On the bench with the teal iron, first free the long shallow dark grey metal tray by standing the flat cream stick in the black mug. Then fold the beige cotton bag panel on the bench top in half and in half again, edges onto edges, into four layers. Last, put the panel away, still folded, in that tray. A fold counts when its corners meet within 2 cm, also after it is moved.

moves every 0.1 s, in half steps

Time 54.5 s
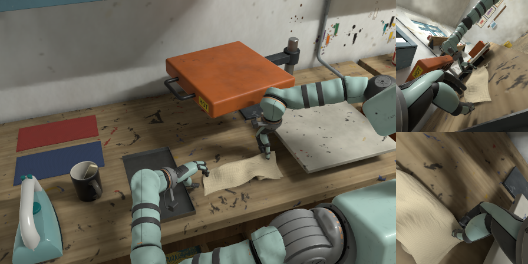C538 R554702481517585450473553580002t514529605i518542606m503543606e624633466 L500699451546581538439559448030t513482605i518439606m503439605e479682353

L502502499507506496500
hold
hold
L508494498494498506500t500501500i500499500m500499500
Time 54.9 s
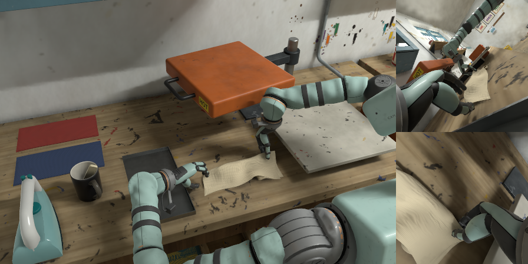C538 R554702481517585450473553581002t514529605i518542606m503543606e624632466 L500699451548579539439562451030t513482605i518439606m503439605e480685354

L513492499488494512500t500507500i500494500m500494500
L519490500483490515500t500510500i500490500m500490500
L523488500478486518500
L523486500478486521500
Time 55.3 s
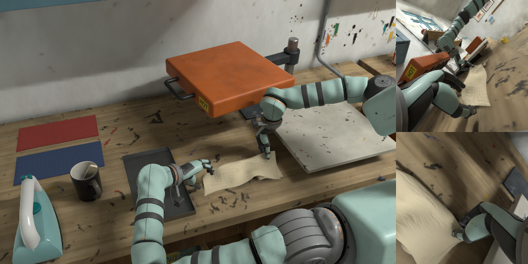C538 R554702481517585450473553580002t514529605i518542606m503543606e624632466 L503698451536588531436548439047t513490605i518431606m503431605e477677353

L523486500478486521500
L522490501479486520500
L520494502481486519500
L514498501483488515500
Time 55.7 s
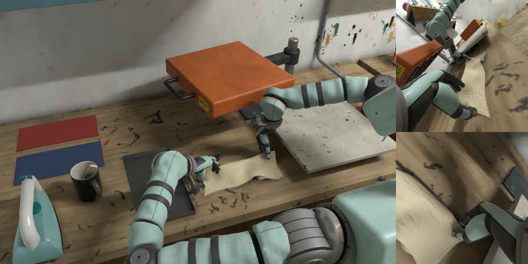C538 R554702481517585450473553580002t514529605i518542606m503543606e624632466 L507697451519596519438527426050t513492605i518429606m503429605e473663355

L510504501485490514500
L508508502487492513500
L508506502487492513500
L510506501487492513500
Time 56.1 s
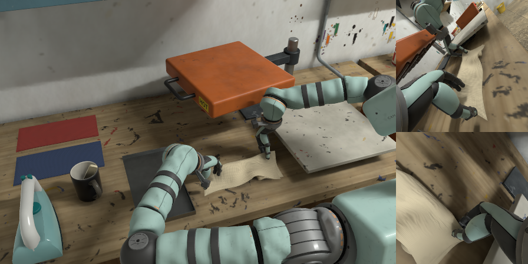C538 R554702481517585450473553581002t514529605i518542606m503543606e624632466 L508699451508599509441512420050t513492605i518429606m503429605e472658359

L510508501488492512500
L507514500492494510500
L504518500496498505500
L503518498498500501500
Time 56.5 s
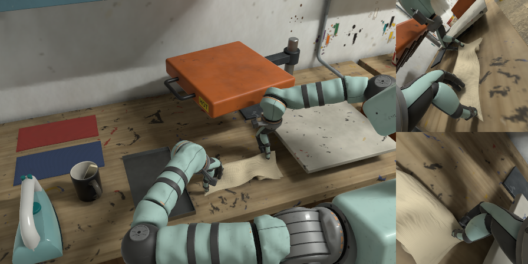C538 R554702481517585450473553581002t514529605i518542606m503543606e624632466 L509703451501600503444503417050t513492605i518429606m503429605e472658362

L502514499
L502508499
hold
hold
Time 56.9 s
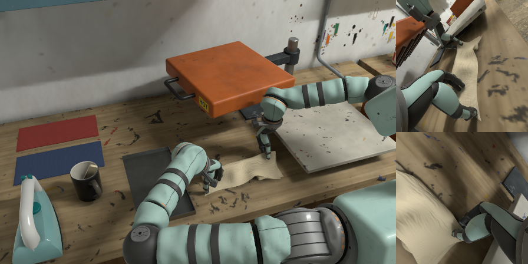C538 R554702481517585450473553581002t514529605i518542606m503543606e624633466 L509704452501600502444502417050t513492604i518429605m503429605e472659363

Lt500496500i500502500m500503500
Lt500490500i500508500m500508500
Lt500487500i500512500m500512500
L502508499m500512500
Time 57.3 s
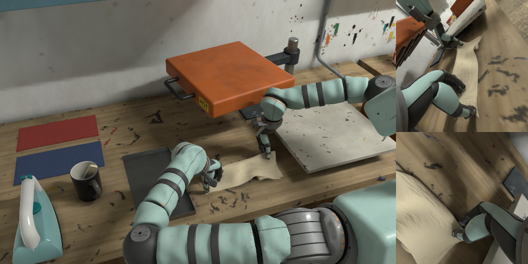C538 R554702481517585450473553581002t514529605i518542606m503543606e623633466 L509704451501600502444503417041t512489605i518433606m503436605e472659363

Lt500489500i500512500
Lt501490500i500500499m500505500
Lt501497499i500505499m500502499
Lt501491498i500511498m500505499
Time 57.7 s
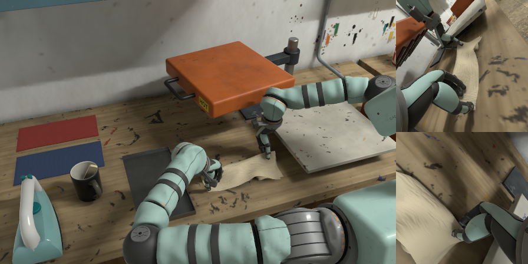C538 R554702481517585450473553581002t514529605i518542606m503543606e623633466 L509704452501600502444503417027t512480604i518437605m503445605e472659363

Lt502486496i499515497m500506498
Lt502486496i499515497
Lt501489497m500504499
Li500510498
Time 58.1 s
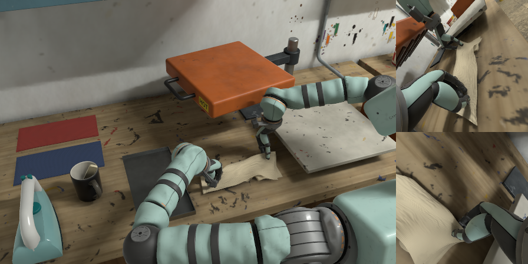C538 R554702481517585450473553580002t514528605i518542606m503543606e623633466 L509704452502600503444504417004t514465601i517447604m503451603e472660363

Lm500502500
L500506496t499510504i500495502m500495502
Li500496502m500494502
Li500495502m500493502
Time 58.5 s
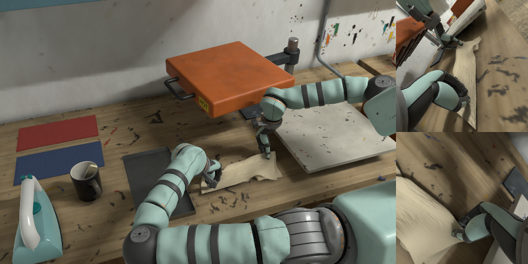C538 R554702481517585450473553581002t514528605i518542606m503543606e623633466 L509705452502600503444503417007t514468602i517449604m503449604e472660363

Lt499509503i500496502m500494502
L502498499500500500500t499510503i500495502m500495502
R502498499 Lt499512503m500495502
Lt499511502i501496501
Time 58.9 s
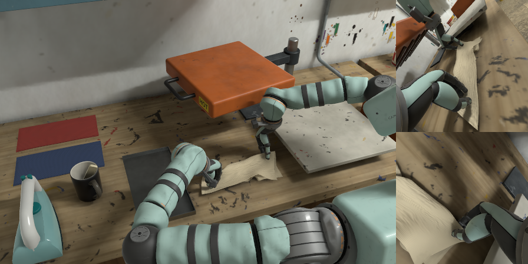C538 R554702481517585450473553580002t514528605i518542606m503543606e623633466 L509704452502600503445504417013t513471604i518446606m504445605e472659363

Lt499511502
Lt498512502
hold
Lt498512502m500498501
hold
L501498497t499515501i499497500m500495501
L497484495502502499500t499522500i499491500m500489500
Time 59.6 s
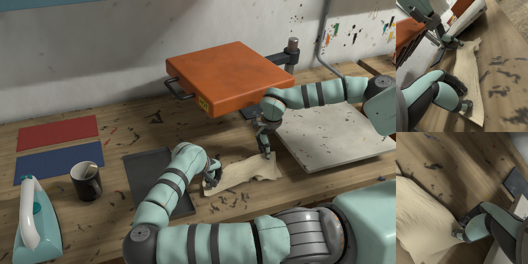C538 R554702481517585450473553581002t514529605i518542606m503543606e623633466 L509704452502600503444503417025t512480605i518443606m504443606e472659363

L494472490507502496500t500523498i499488499m500486499
L492470484511504491500t500507499i500494499m500494499
L488476477516506488500t501495500i500499500m500500499
L488482477516506488500t500491500i500502500m500503500
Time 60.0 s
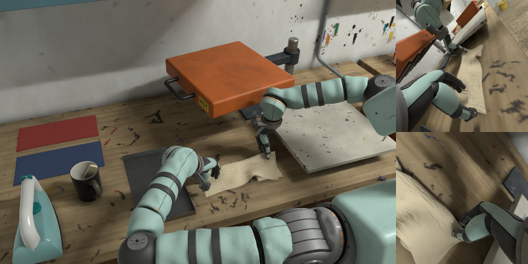C538 R554702481517585450473553581002t514529605i518542606m503543606e624632466 L506698448509599512442515420043t512490605i517435606m504435605e472655355

L490486483514506492500
L495490491t500496500
L500496496502500499500
hold
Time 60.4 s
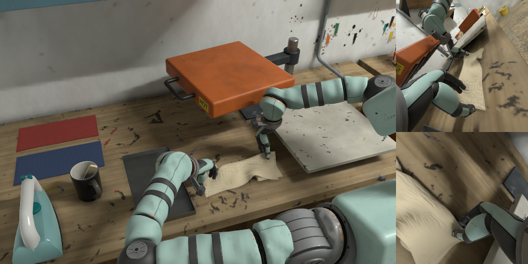C538 R554702481517585450473553580002t514529605i518542606m503543606e624632466 L505697447513598517441521422037t512485605i517436605m504436605e472655351

hold
R503496498
Lt500501500i500499500m500499500
L504496500498504501500t500507500i500494500m500494500
L510496501498512504500t500511500i500489500m500489500
L514496503496516505500
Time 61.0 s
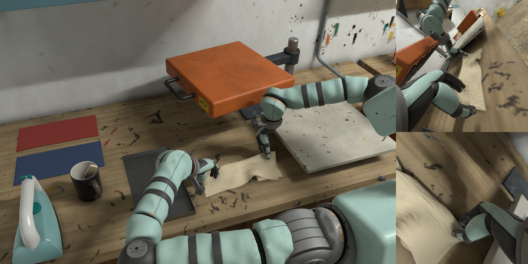C538 R554702481517585450473553581002t514529605i518542606m503543606e624632466 L506697447512598515438519424047t512490605i517431605m504431605e472656352

L514494503496518505500
L514494503496520505500
L514496501494520506500
L515494502494520506500
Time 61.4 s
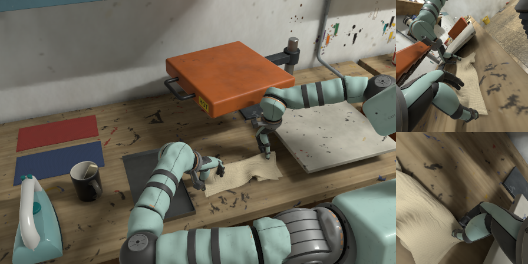C538 R554702481517585450473553581002t514529605i518542606m503543606e624632466 L508697448510599510427514434058t512496605i517425605m504425605e472658358

L514494503496520505500
L514496503496520505500
L514496503494518506500
L515496502496518505500
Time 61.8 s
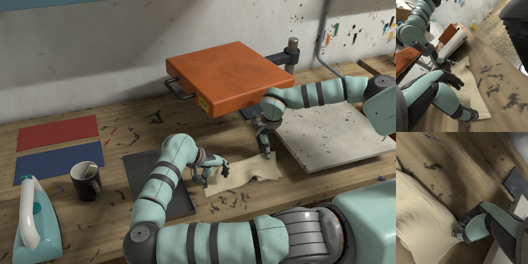C538 R554702481517585450473553581002t514529605i518542606m503543606e624632466 L511697449507600505417508445058t512496605i517425605m504425605e472660365

L514500501496516505500
L513506502496514505500
L513508502498512504500
L513510502500512504500
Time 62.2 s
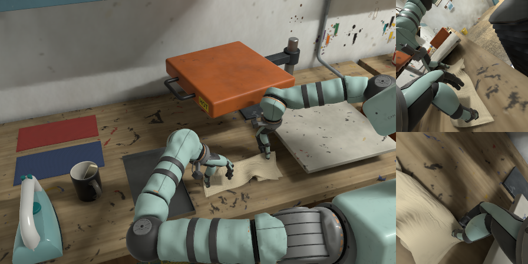C538 R554702481517585450473553581002t514529605i518542606m503543606e624632466 L513698449505600501411505454058t512496605i517425605m504425605e473661370

L513512502500512504500
L509514499499508503500
L506518499
L503518498
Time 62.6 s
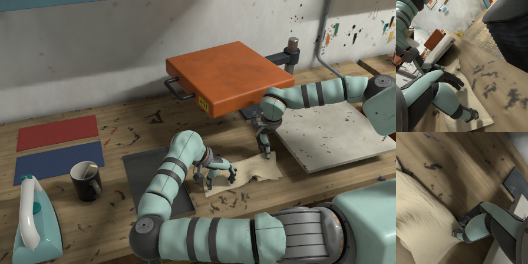C538 R554702481517585450473553581002t514529605i518542606m503543606e624632466 L515702449502600501408503460058t512496605i517425605m504425605e474664372

L502514499
L502508499
hold
hold
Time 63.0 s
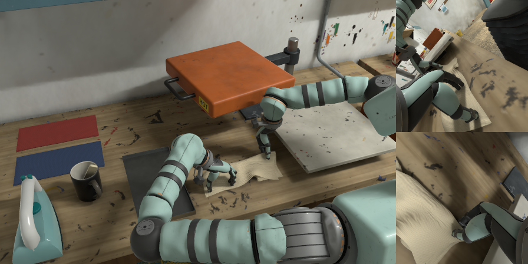C538 R554702481517585450473553581002t514529605i518542606m503543606e624632466 L515704449502600501408502460059t512496604i517425605m504425605e474665372

hold
Lt500499500m500501500
L502504499498500501500t500494500i500506500m500506500
Lt500488500i500511500m500512500
Lt500488500i500512500m500512500
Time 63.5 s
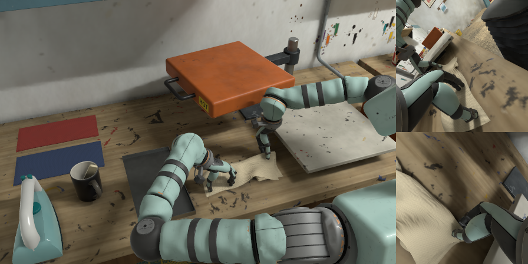C538 R554702481517585450473553581002t514529605i518542606m503543606e623632466 L515704450501600500408501460052t512494604i517430605m504430605e474665373

Lt500488500i500512500m500512500
L501506497t500489500i500512500m500512500
Lt501489500i500506500m500507500
Lt501489500i500502499m500505500
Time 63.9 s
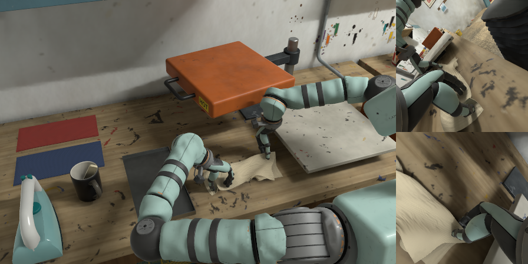C538 R554702481517585450473553581002t514528605i518542606m503543606e623633466 L515704449501600500408501460031t512484605i517439606m504442605e474665372

Lt501498500i500506499
Lt501492498i500512498m500504499
Lt502486496i500515497m500506498
Lt502484496i500512497m500507498
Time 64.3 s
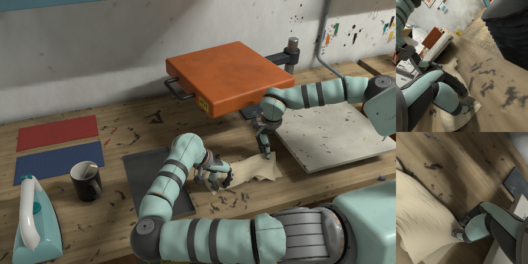C538 R554702481517585450473553581002t514528605i518542606m503543606e623633466 L515704449501600500408501460017t513476603i517450604m504445605e474665372

Lm500507499
Lt501493498i500504499m500506499
Lt501494498i500504499m500506499
Lm500506499
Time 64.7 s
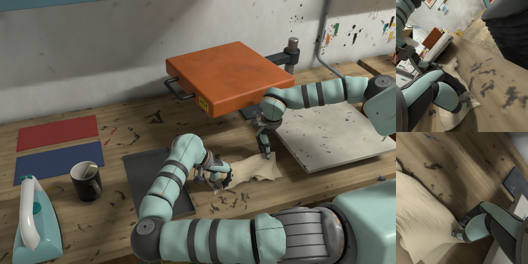C538 R554702481517585450473553581002t514528605i518542606m503543606e623632466 L515705450502600501408502460005t514469602i517455603m503449604e474665372

Lt500497500i500503500
Lt500498500m500503500
L502500499
Lt500498500m500502500
hold
L501498497t500499500i500502500
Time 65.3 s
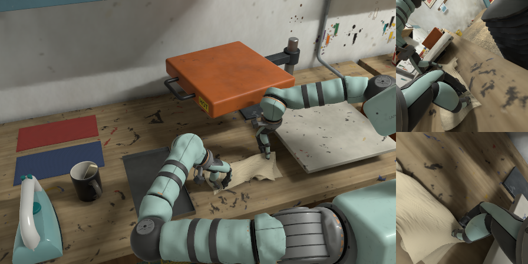C538 R554702481517585450473553581002t514528605i518542606m503543606e624632466 L515704450502600500408502460003t514469603i518455604m503452604e474665372

Lm500502500
L503498498m500502500
Li500502499m500502500
Lt500498500
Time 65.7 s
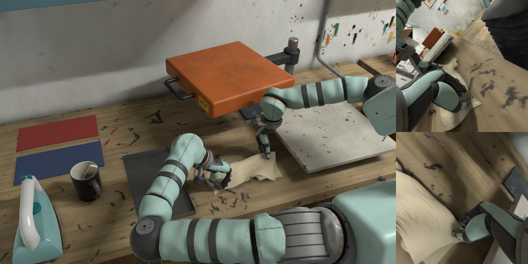C538 R554702481517585450473553581002t514528605i518542606m503543606e624632466 L515704449502600500408502460003t513470603i518456604m503453605e474665372

L502494499
L502480499m500502500
L502466499
L502460499i499502500
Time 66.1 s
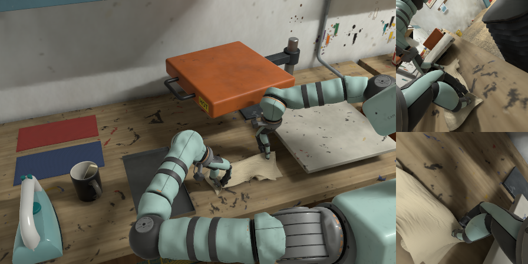C538 R554702481517585450473553580002t514528605i518542606m503543606e624632466 L515701450502600500408502460002t513470603i518456604m503454605e473663373

L503460498m500502499
L503474498t500497499
Li500503499m500503499
hold
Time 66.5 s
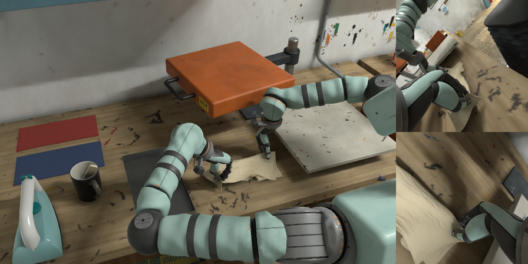C538 R554702481517585450473553581002t514528605i518542606m503543606e624632466 L515696449502600500408501460002t513470603i517456604m503454605e473660373

hold
hold
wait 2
Re502518503
Re501528506 L502496499
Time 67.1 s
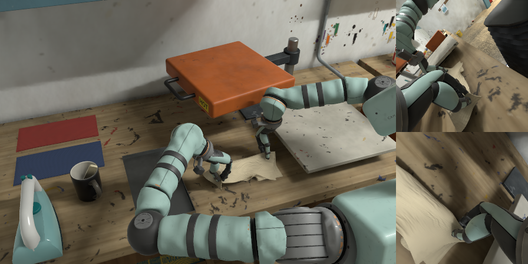C538 R554702481517585450473553580002t514528605i518542606m503543606e624634467 L515696449502600500408502460002t513470603i517457604m503455605e473660373

R496484493506498501500 L498478501500498500500
R489466486513498506500 L493454504500496500500
R484456482517496508500 L491438505502494499500
R480450479519496507500 L491430508502492496500
